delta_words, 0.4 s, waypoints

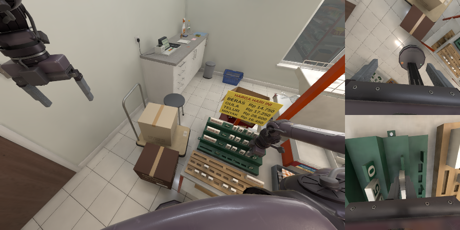R 501 720 314, 0 100 0, -46 0 -89, 11. L -322 232 275, 0 100 0, 97 0 24, 110. Base. Head -14 48. Camera 829, 0 74 67, 100 0 0

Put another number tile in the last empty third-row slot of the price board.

R down 12 close 11 L away 1 tipaway 0 B500500500
